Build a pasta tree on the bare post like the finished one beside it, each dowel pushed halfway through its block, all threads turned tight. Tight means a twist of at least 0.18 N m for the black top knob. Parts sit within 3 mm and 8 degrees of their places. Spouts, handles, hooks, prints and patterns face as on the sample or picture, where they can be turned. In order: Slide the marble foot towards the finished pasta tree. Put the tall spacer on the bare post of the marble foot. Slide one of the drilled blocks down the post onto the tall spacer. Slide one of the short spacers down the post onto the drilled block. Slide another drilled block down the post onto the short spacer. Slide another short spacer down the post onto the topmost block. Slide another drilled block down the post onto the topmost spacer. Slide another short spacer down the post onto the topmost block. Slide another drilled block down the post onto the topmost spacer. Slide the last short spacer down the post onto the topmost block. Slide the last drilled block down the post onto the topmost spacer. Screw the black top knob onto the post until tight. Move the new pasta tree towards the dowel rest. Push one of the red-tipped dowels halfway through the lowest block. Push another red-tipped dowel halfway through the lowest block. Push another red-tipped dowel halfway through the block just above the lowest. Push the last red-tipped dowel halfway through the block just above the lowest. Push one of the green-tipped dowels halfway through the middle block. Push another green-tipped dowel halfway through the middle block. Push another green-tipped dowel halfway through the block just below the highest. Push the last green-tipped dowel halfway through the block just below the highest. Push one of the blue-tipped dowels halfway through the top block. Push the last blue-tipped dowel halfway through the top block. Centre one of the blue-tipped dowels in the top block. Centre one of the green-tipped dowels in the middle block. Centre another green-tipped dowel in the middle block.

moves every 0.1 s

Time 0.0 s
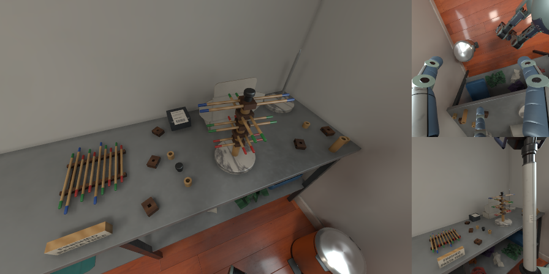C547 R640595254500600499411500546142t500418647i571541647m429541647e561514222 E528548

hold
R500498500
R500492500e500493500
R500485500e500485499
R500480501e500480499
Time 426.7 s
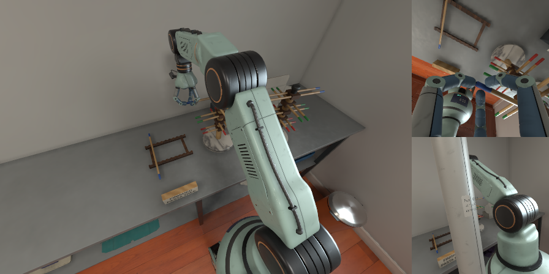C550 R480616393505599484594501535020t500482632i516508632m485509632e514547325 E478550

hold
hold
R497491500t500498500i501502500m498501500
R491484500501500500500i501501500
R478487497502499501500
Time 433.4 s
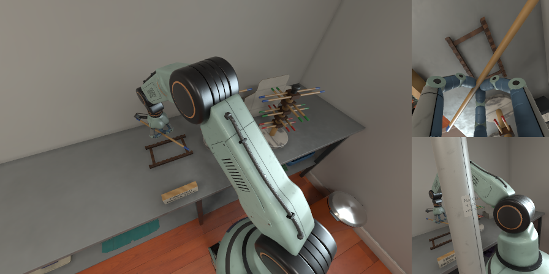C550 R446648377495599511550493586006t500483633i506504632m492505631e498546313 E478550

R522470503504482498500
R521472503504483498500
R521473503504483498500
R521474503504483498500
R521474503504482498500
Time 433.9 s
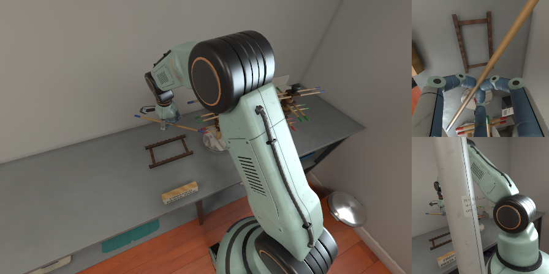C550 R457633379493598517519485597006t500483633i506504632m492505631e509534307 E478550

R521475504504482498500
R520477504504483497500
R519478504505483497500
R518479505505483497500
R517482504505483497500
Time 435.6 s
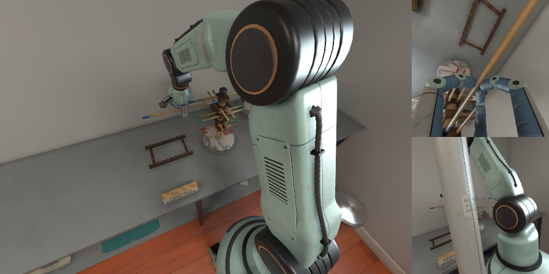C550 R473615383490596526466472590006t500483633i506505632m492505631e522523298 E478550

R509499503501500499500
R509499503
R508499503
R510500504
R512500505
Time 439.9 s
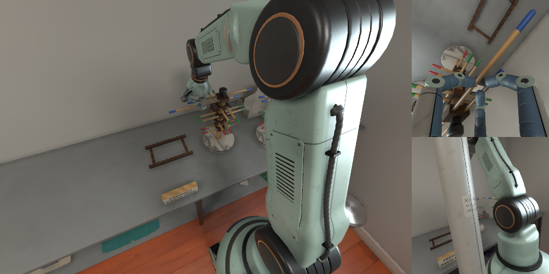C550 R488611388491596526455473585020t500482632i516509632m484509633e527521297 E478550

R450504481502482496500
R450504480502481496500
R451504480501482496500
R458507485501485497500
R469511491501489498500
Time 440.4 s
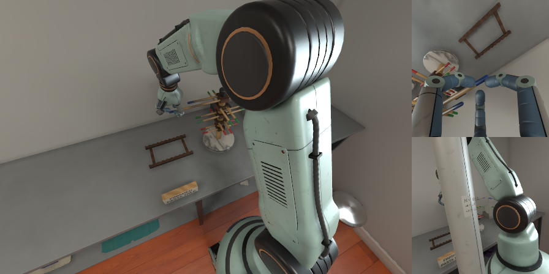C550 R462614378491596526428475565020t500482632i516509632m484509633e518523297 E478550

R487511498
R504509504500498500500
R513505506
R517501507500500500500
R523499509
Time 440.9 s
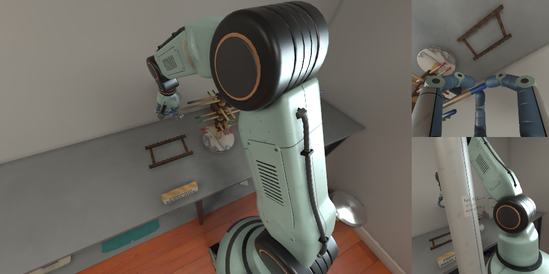C550 R463617379490596526424476561020t500482632i516509632m484509633e517524298 E478550

R528500510
R531499511
R531498511i496498499
R529497510i494497498
R524496508i498499499
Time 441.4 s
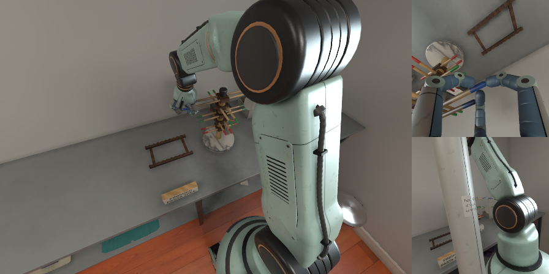C550 R478617384490596526424476561021t500482632i516509633m484509633e523522298 E478550

R516497506
R510499504
R504500502
hold
R500500500
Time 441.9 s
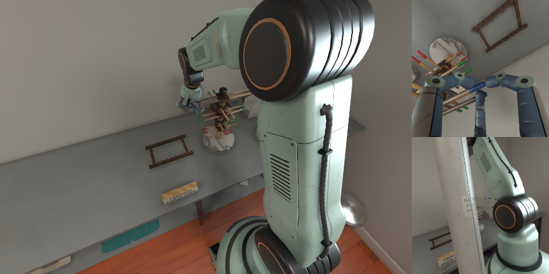C550 R483616386490596526424476561020t500482632i515509632m484509633e526522299 E478550

hold
R500498499t500499500i501501500m500501500
R498492497
R496484494500500499500
R494480494501498494500
R493480496502496489500
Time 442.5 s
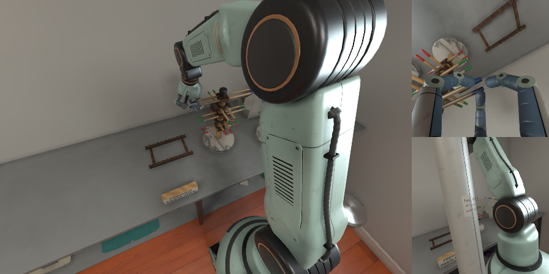C550 R482610385493596526423478560022t500481632i516509632m484510633e525521296 E478550

R493483500503495485500
R494488503503495484500
R494492504503495483500
R494494504502495482500
R494496505502495482500
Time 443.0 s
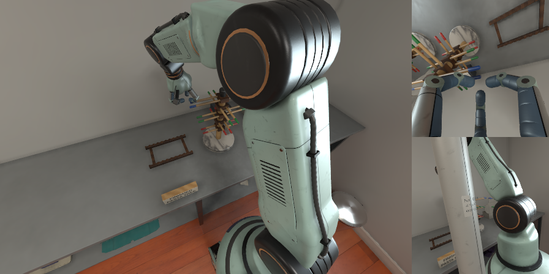C550 R479603386519593532414500551022t500481632i516510632m484510633e517524298 E478550

R493498505502495482500
R493499505501495482500
R494500505501496482500
R494502505501496482500
R495504505500496482500
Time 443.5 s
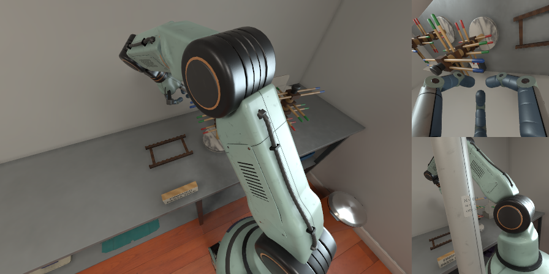C550 R477602389546581537415528544022t500481632i516510632m484510633e506533303 E478550

R495506505500496482500
R495507506500496482500
R496507505499496482500
R497508505499497482500
R498511504499497481500
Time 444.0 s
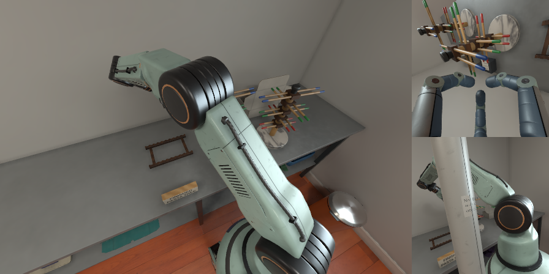C550 R475605392567562540426556538022t500481632i516510632m484510633e494545309 E478550

R500514503498497481500
R502516502498498482500
R504517501498499482500
R505517499498499485500
R505515498499499489500
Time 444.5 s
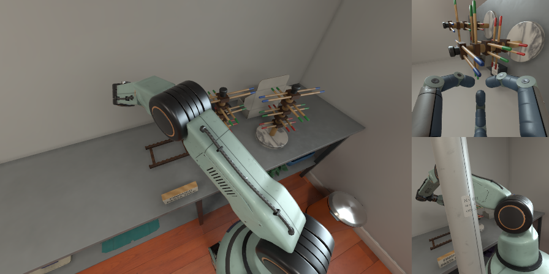C550 R477613392583539540447578533022t500481632i516510632m484510633e486558313 E478550

R504510499500499494500
R502505499500500497500
R501501500
hold
hold
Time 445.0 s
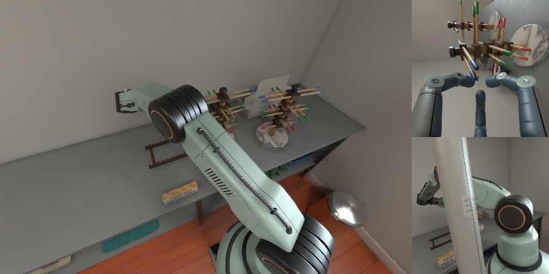C550 R478615392585534541452581533022t500481632i516510632m484510633e485560314 E478550

hold
hold
R505499502
R511498504
R514498505499500500500
R514499505
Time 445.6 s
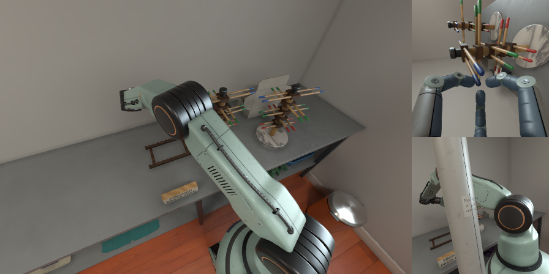C550 R482615394585534540452582532022t500481632i516510632m484510633e487558314 E478550

R513500505
R512501504
R507500502
hold
hold
Rt500505500i496498500m504497500
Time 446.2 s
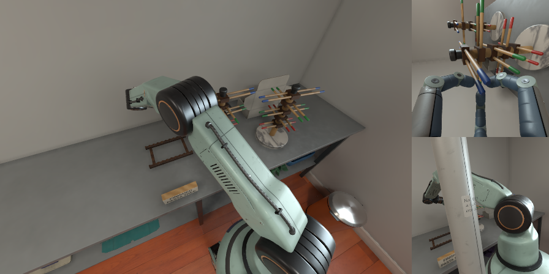C550 R486615395585534540452582532022t500481632i516510632m484510633e489556315 E478550

hold
Rt500505500i496498500m504497500
Rt500504500i496498500m504497500
Rt500504500i496498500m504497500
Rt500504500i496497500m505498500
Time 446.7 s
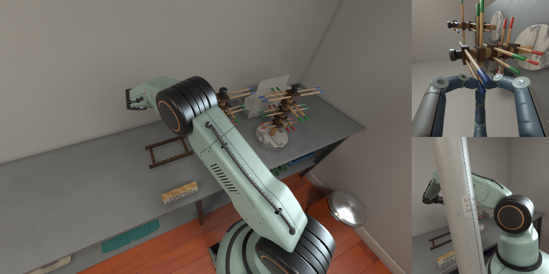C550 R486615395585534540452582532009t500488633i511507633m489506633e489556315 E478550

Rt500500499i500499500m502499499
Rt500502498i497498497m504498496
hold
Rm503498497
hold
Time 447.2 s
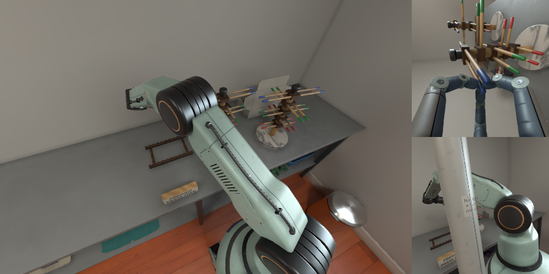C550 R486615395585534540452582532008t500488632i511506632m490506633e489556315 E478550

hold
R498500500
R496500499
R495500498
R496500498
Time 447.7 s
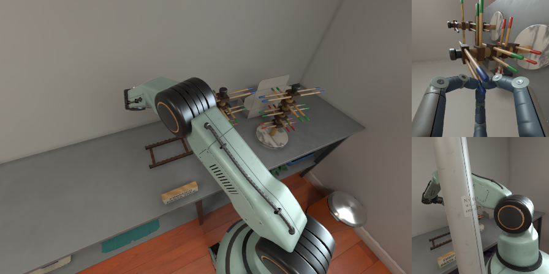C550 R485615395585534540452582532008t500488632i510506632m490506633e489557315 E478550

R496500499
R496500499
R497500499
hold
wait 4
R499500500t500501499i498498498m502498498
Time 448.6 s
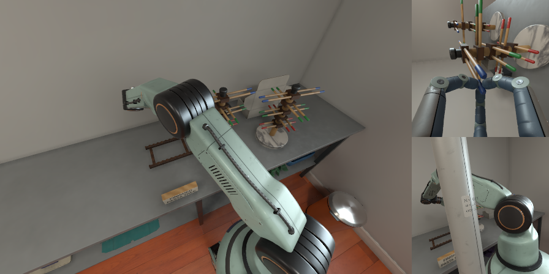C550 R483615394585534540452582532008t500488632i510506632m490506633e488557315 E478550

Ri499499500m501499500
Rt500499500i501501500m499501500
Rt500497500i503502500m497502500
Rt500495500i505503500m496503500
Rt500495500m494504500
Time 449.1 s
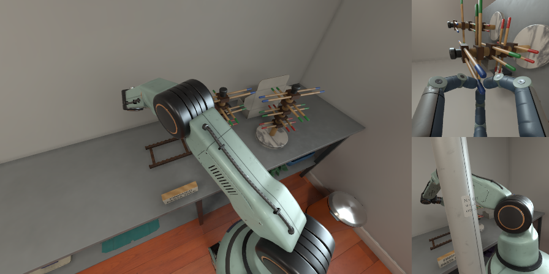C550 R483615394585534540452582532014t500485632i513508632m488507633e488558315 E478550

Ri503502500m496503500
hold
Rm499500500
hold
hold
R493500497
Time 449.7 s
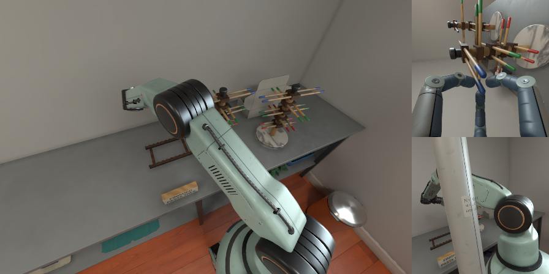C550 R483615394585534540452582532021t500481632i516510632m484509633e488558314 E478550

R485501494
R480502491
R478505490
R476517487500501500500
R477530485
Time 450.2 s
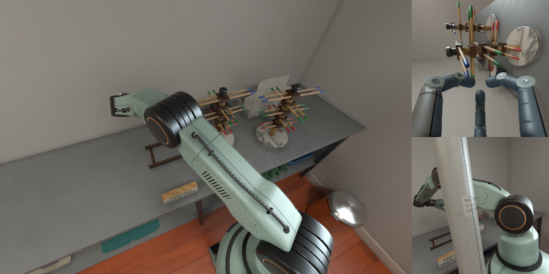C550 R471620388585534540452582532021t500481632i516510632m484509633e481564313 E478550

R490540490501502500500
R507544498
R524539507500501500500
R533529513500502500500
R530517515
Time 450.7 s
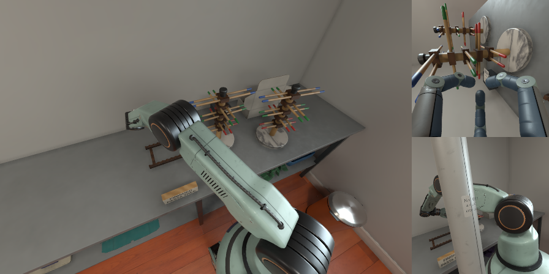C550 R480639390587533537454581535021t500481632i516510632m484509633e480573317 E478550

R520508512
R511502506
R505500502
R501500501
hold
hold
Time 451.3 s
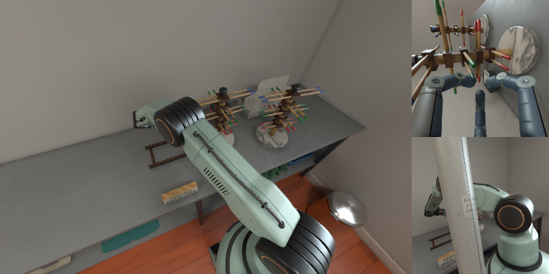C550 R484640393586534537453581535021t500481632i516510632m484509633e483572319 E478550

hold
hold
R504498503499500501500
R509497505
R513497506
R513499506
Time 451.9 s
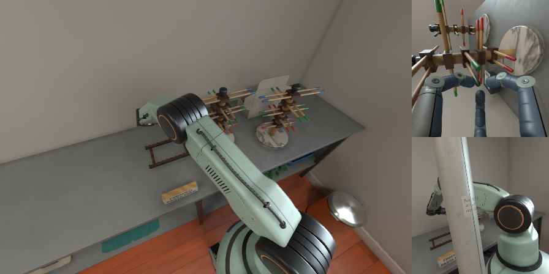C550 R488639395586535537453581534021t500481632i516510632m484509633e485570320 E478550

R513499506
R511500505
R507500502
hold
R500500500
Rt500505500i496497500m505498499
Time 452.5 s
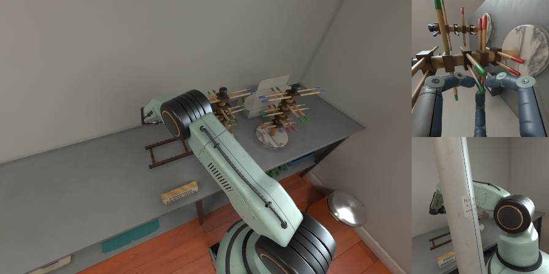C550 R492639397586535537453581534021t500481632i516510632m484509633e487568321 E478550

Rm505498499
Ri496497500m504498500
Rt500504500i496498500m504498500
Ri496498500m504497500
Rt500504500i496498500m504497500
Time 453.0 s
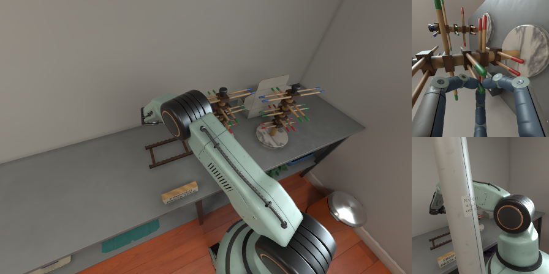C550 R492639397586535537453581534009t500488632i511506633m489506633e487568321 E478550

Rt500500499i499499499m501499499
Rt500502498i496498497m503498497
hold
Ri497498497
hold
hold
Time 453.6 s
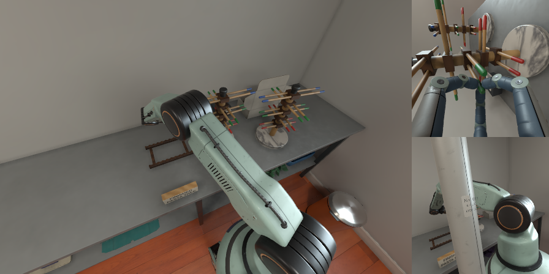C550 R492639397586535537453581534007t500488632i510506632m490506632e487568321 E478550

R498500499
R496500498
R495500498
R496500499
R497500499
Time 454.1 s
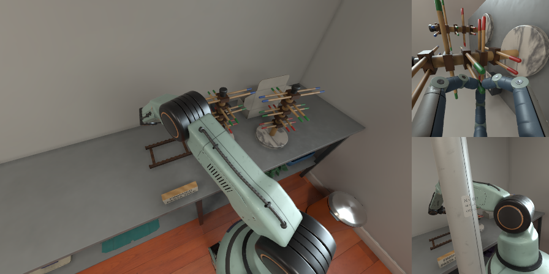C550 R490639396586535537453581534007t500488632i510506632m490506632e487569321 E478550

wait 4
Rt500501499i499499499m501499499
Rt500500501i499500500m501500500
Rt500498500i502501500m498501500
Rt500495500i504502500m496502500
Rt500493500i506504500m494503500
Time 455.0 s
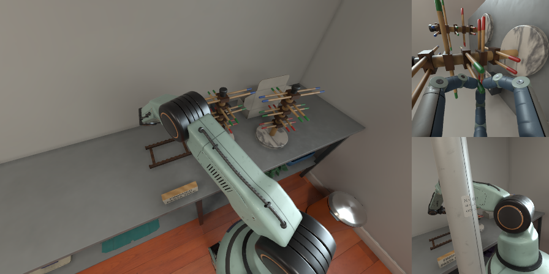C550 R490639396586535537453581534012t500485632i512506632m488507632e486569321 E478550

Rt500496500
Rt500498500
hold
hold
hold
R493500497
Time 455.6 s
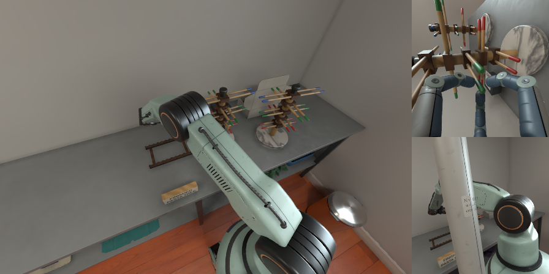C550 R490639396586535537453581534022t500481632i517510633m484509633e486569321 E478550

R485500494500501500500
R480500493502501501500
R479499493504502502500
R478498494509504503500
R478496494513505505500
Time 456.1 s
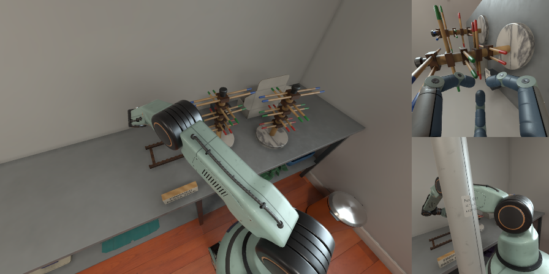C550 R479639392586535536451575544022t500481632i517510633m484509633e481574319 E478550

R480496494515506506500
R482496492516506506500
R486498490515506506500
R490499488515506506500
R495499486515507506500
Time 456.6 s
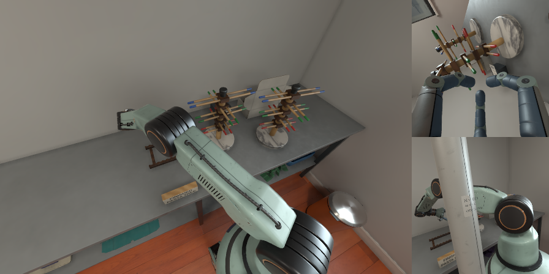C550 R471637387587534537450553569022t500481632i517510633m484509633e477577315 E478550

R499500486515507506500
R503501486515506506500
R508501486515506507500
R514502488515507507500
R519503493515507506500
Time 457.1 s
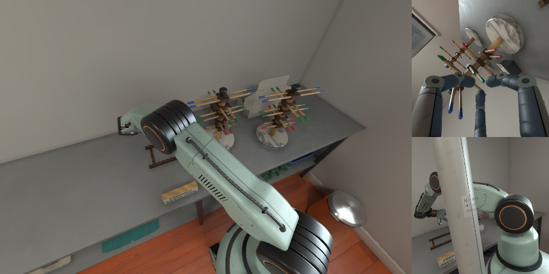C550 R475638380587534536454524586022t500481632i517510633m484509633e478570313 E478550

R524504502515507506500
R526505509515506506500
R522504513512505505500
R515504513508503503500
R508503509504502502500
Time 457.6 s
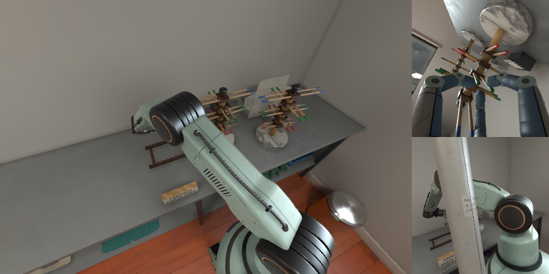C550 R486640385587534536461501592022t500481632i517510633m484509633e483566316 E478550

R504501504502501501500
hold
hold
hold
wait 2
R505499502
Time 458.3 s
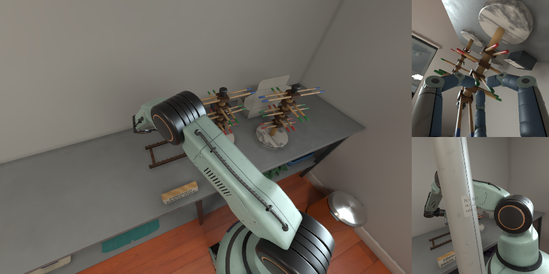C550 R487640385587534536461500592022t500481632i517510633m484509633e484566316 E478550

R510498505
R513498506
R514499506
R513499505
R512500504
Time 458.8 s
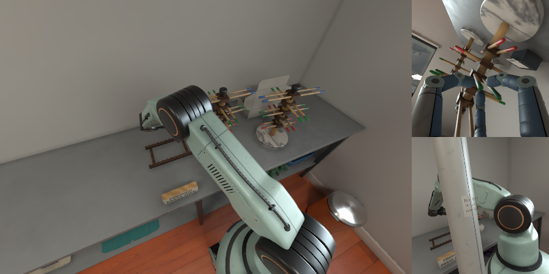C550 R494639388587534536461500592022t500481632i517510633m484509633e487563318 E478550

R507500503
hold
R500500500
Rt500506500i495497500m504497500
hold
Ri495497500m505498500
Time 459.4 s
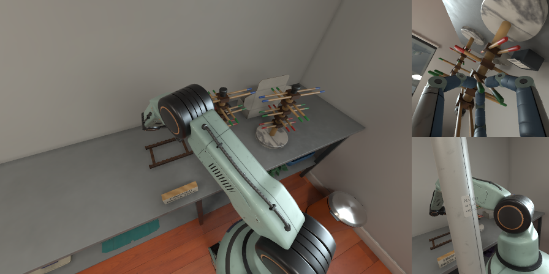C550 R495640389587534536461500592015t500485632i514508633m486507633e488563319 E478550

Rt500504501i495497500m505498500
Rt500504501i495497500m505498500
Rt500504500i495497500m505497500
Rt500501498i497499497m503498497
Rt500502497i496498495m504497495
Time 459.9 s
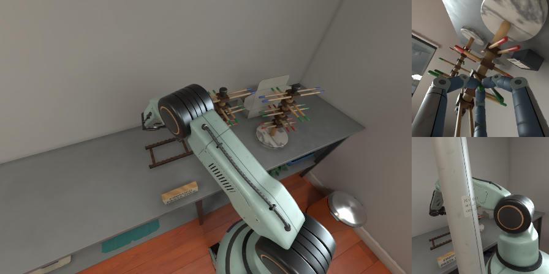C550 R495640389587534536461500592007t500489634i510506634m489506634e488563319 E478550

hold
Ri497498497m504498497
hold
hold
R498500500
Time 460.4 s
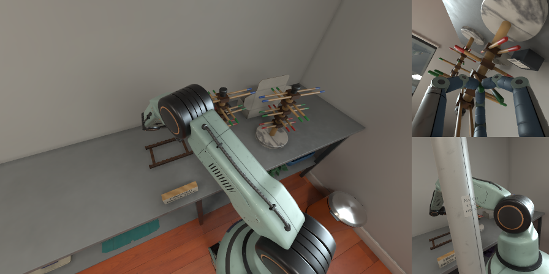C550 R495640389587534536461500592007t500489632i510506632m489506633e488563319 E478550

R497500499
R496500499
R497500499
R498500499
hold
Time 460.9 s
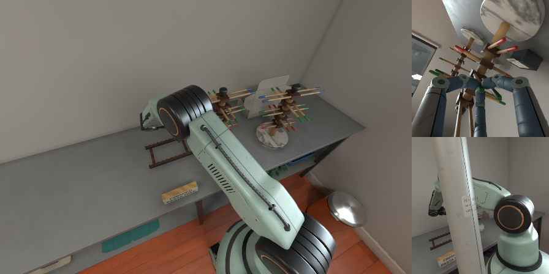C550 R493639388587534536461500592007t500489632i510506632m489506633e487563318 E478550

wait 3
Rt500501499i498499499m502499499
Rt500500501i499500500m501500500
Rt500498500i502501500m498501500
Rt500496500i504502500m496502500
Rt500493500i506503500m494504500
Ri505503500m496503500
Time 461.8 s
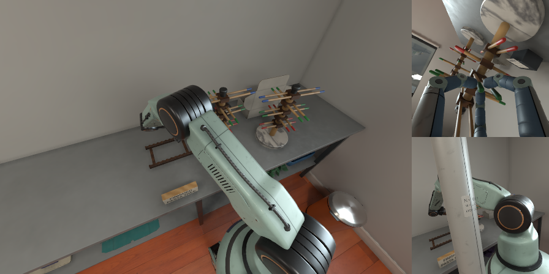C550 R493640388587534536461500592016t500484633i514508633m486508633e487563318 E478550

Rt500497500
Rm499500500
hold
hold
R492500497t500488501i510506500m490506500
R484500493t500484505i516510507m484510507
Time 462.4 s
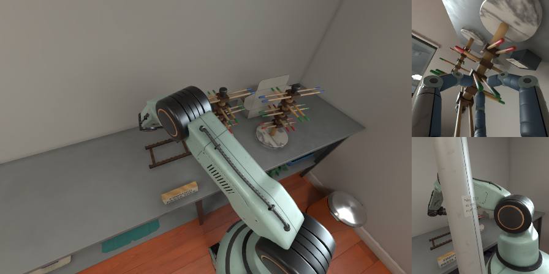C550 R491640387587534536461500592034t500475634i521512633m479512633e486564318 E478550

R479500491t500485506
R477500490500499501500
R477498486499500504500
R478495481497500507500
R482490475495500511500t500499500
